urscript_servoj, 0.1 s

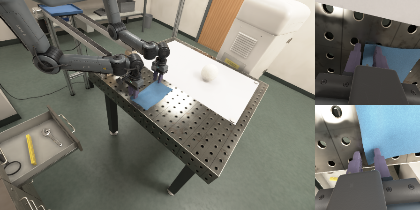R joints 5 -5 -30 89 -14 -96 -30, 398 -1 823, 0 0 -100, 97 -25 0, 28. L joints 8 4 -18 89 51 -98 43, 455 216 822, 0 0 -100, 97 -25 0, 28. Torso joints 513. Base. Camera 701 -565 1425, -18 68 -72, 90 41 16
servoj([0.0941, -0.0872, -0.5296, 1.5531, -0.2516, -1.6811, -0.5317]) # right
rq_move(180) # right
servoj([0.1451, 0.0681, -0.3188, 1.5449, 0.8818, -1.7130, 0.7466]) # left
rq_move(179) # left
set_torso([0.513])
set_base([0.000, 0.000, 0.0000])

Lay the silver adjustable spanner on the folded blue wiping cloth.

servoj([0.0918, -0.0958, -0.5188, 1.5798, -0.2677, -1.7112, -0.5571]) # right
servoj([0.1507, 0.0891, -0.3382, 1.5672, 0.8864, -1.7432, 0.7609]) # left
